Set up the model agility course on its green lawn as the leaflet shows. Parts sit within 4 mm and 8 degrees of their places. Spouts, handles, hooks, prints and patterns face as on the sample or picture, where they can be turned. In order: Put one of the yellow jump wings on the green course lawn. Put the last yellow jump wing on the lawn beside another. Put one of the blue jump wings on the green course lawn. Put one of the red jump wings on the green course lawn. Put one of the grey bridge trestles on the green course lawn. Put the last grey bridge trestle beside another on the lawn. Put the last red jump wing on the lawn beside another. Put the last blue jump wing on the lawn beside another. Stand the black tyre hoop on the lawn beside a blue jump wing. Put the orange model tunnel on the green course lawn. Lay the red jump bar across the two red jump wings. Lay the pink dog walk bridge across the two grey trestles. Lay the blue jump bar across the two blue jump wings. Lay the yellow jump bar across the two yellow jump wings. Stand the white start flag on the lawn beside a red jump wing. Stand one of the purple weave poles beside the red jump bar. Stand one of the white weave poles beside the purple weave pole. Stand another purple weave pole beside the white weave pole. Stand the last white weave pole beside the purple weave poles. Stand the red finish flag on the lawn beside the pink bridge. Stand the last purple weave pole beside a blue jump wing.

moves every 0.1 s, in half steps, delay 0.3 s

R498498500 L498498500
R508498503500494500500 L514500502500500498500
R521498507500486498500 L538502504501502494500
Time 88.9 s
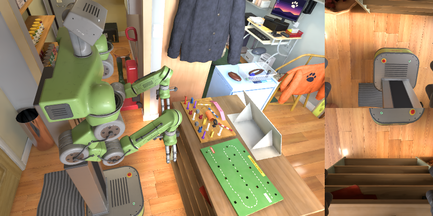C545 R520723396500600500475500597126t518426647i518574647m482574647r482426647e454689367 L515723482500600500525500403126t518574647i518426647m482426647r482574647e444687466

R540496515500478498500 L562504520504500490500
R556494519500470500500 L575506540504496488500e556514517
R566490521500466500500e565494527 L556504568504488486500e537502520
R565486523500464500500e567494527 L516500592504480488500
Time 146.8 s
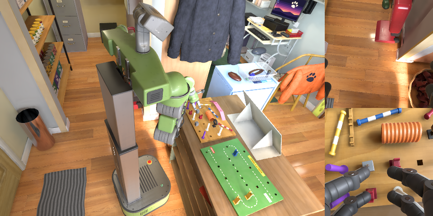C545 R579748508541591509523499403021t518482646i518519647m482519646r482481646e528710432 L429697605484587547595500531126t518574647i518426647m482426647r482574647e461694522

hold
hold
R497512495
R495526491
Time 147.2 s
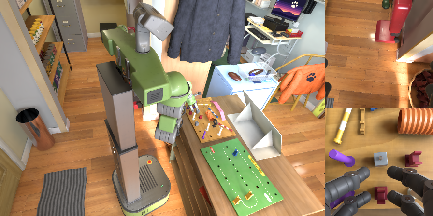C545 R577756511541591511528500404021t518482646i518519647m482519646r482481646e528713432 L429697605484587547595500531126t518574647i518426647m482426647r482574647e461694522

R497534491
R499532496
R498520498
hold
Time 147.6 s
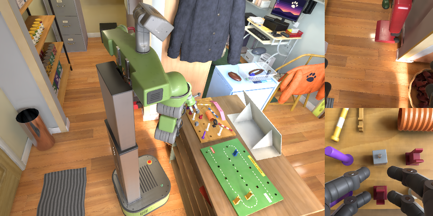C545 R576759511541591512528500404021t518482646i518519647m482519646r482481646e527714431 L429697605484587547595500531126t518574647i518426647m482426647r482574647e461694522

R500498498
Rt500502500i500497500m500498500r500502500
Rt500504500i500495500m500496500r500504500
Rt500504500i500495500m500496500r500504500
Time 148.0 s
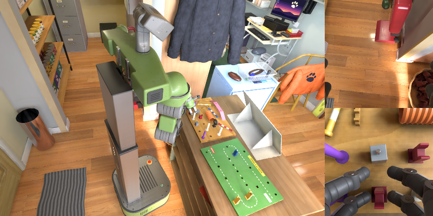C545 R576764511541591512528500404021t518482646i518519647m482519646r482481646e527715430 L429697605484587547595500531126t518574647i518426647m482426647r482574647e461694522

Rt500504500i500495500m500496500r500504500
Rt500504500i500495500m500496500r500504500
Rt500504500i500495500m500496500r500504500
Rt500504500i500495500m500495500r500505500
Rt500504500i500495500m500501500r500499500
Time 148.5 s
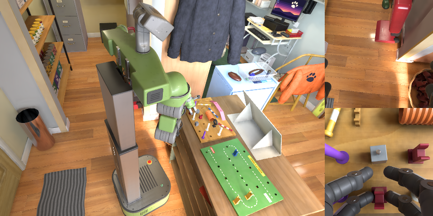C545 R576764511541591512528500404011t518486646i518513647m482515646r482485646e527715430 L429697605484587547595500531126t518574647i518426647m482426647r482574647e461694522

Rt500504501i500495500m500501500r500499500
Rt500504501
Rt500502499i500495498m500494498r500505498
Rt500511494i500482491m500480492r500520492
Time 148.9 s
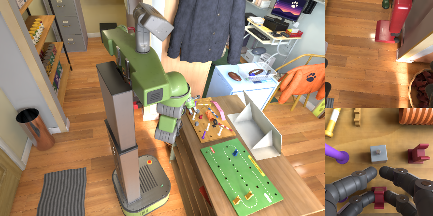C545 R576763511541591512528500404000t518491646i518508647m482513647r482487647e527715430 L429697605484587547595500531126t518574647i518426647m482426647r482574647e461694522

Rt500506496i500489495m500489496r500512496
Rt500503498i500494497m500493498r500507498
Rt500503499
R498496498t500503499i500495498m500493498
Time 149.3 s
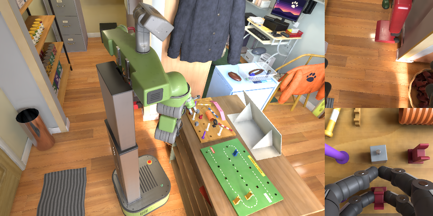C545 R576764511541591512528500404000t518494646i518505647m482511646r482488646e527715430 L429697605484587547595500531126t518574647i518426647m482426647r482574647e461694522

R498478498
R498456498
R501428496500502502500
R503408492
R514400478500506500500
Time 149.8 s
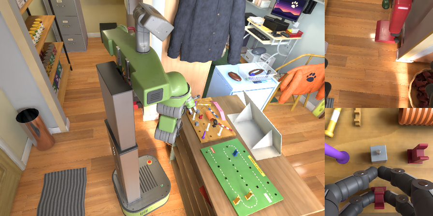C545 R576762511541591512528500404000t518493647i518505647m482512647r482488647e527715430 L429697605484587547595500531126t518574647i518426647m482426647r482574647e461694522

R527408460500512500500
R545438434500522500500
R560470416500528500500e509484471 Le500502500
R567494408498530500500i500495498
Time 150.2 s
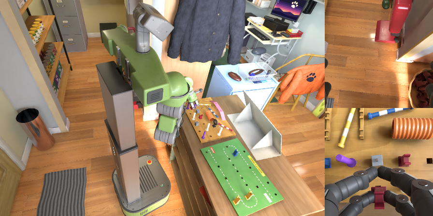C545 R577745509541591511526500403000t518493647i518505647m482512647r482488647e528709432 L429697605484587547595500531126t518574647i518426647m482426647r482574647e461694522

R568502406498530500500t500503499
R566508405498530500500
R564504405498530498500t500502499
R562506403498530498500t500502498
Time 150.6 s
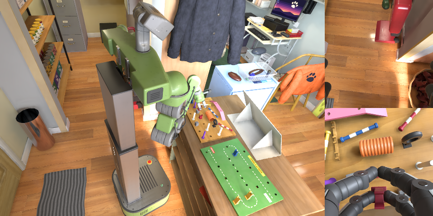C545 R589736494542591504509501400000t518493647i518505647m482512647r482488647e530706426 L429697605484587547595500531126t518574647i518426647m482426647r482574647e461694522

R562504403498528500500i500496498
R560506402498528500500
R558506402500530498500
R557506400500530498500
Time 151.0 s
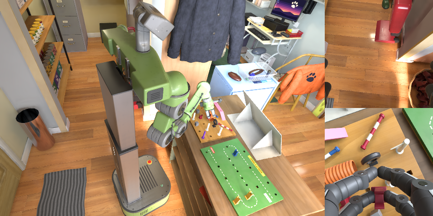C545 R602738474542591495487500401000t518492647i518505647m482512647r482488647e531707420 L429697605484587547595500531126t518574647i518426647m482426647r482574647e460694522

R557504400498530500500
R557504400498530500500
R555506399498530500500
R553506399498530500500
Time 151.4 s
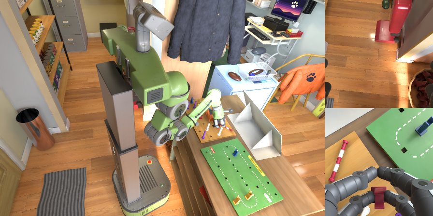C545 R615739453540591487467501406000t518492646i518505646m482512647r482488647e533708416 L429697605484587547595500531126t518574647i518426647m482426647r482574647e460694522

R551504399498528498500
R551504397500530498500
R549506396500530498500
R549504396498528498500
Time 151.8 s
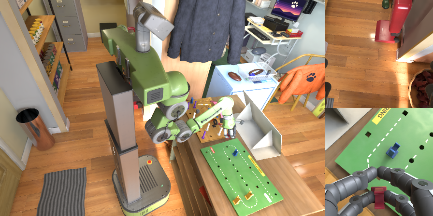C545 R626741433535591478448500415000t518492646i518505646m482512647r482488647e539708414 L429697605485587547595500531126t518574647i518426647m482426647r482574647e460694522

R547506396498528500500
R545506394500530500500
R543504394500530500500
R541504393498528498500
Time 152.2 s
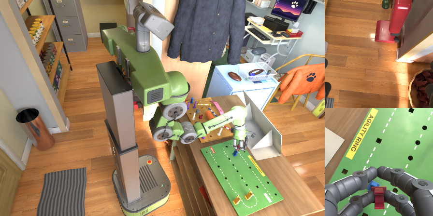C545 R637742411530591471431500428000t518492646i518505646m482512647r482488647e547708411 L429697605484587547595500531126t518574647i518426647m482426647r482574647e460694522

R541504395498528498500
R539506395498530498500
R539508397498528500500
R535530410500524500500
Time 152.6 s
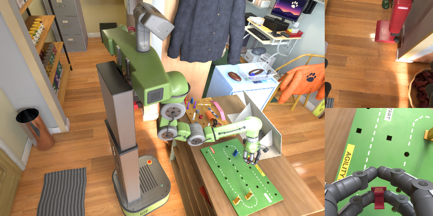C545 R646743389523591465417500444000t518492646i518505646m482512647r482488647e557705407 L429697605484587547595500531126t518574647i518426647m482426647r482574647e460694522

R528554429500520498500
R515564460
R504558486
R500534500
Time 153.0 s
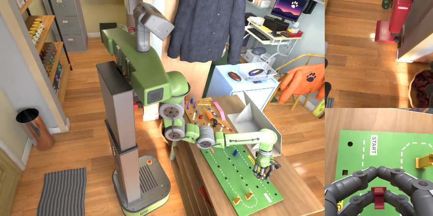C545 R654746368515591461408499462000t518492646i518505646m482512647r482488647e569701400 L429697605485587547595500531126t518574647i518426647m482426647r482574647e460694522

R497512504i500497498
Rt500502499
hold
hold
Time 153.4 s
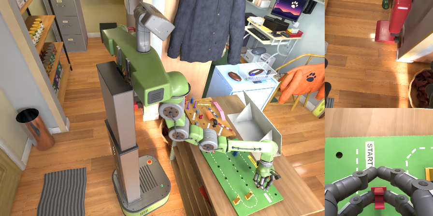C545 R656758362514591460406499466000t518492646i518505646m482512647r482488647e571703397 L430697605484587547595500531126t518574647i518426647m482426647r482574647e460694522

hold
hold
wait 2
R498506498500502502500
R498514498499504504500
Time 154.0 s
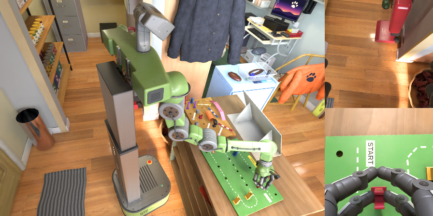C545 R656758363514591460406500466000t518492646i518505646m482512647r482488647e571703398 L429697605484587547595500531126t518574647i518426647m482426647r482574647e460694522

R498518498499502504500
R500518498
R498512500
hold
hold
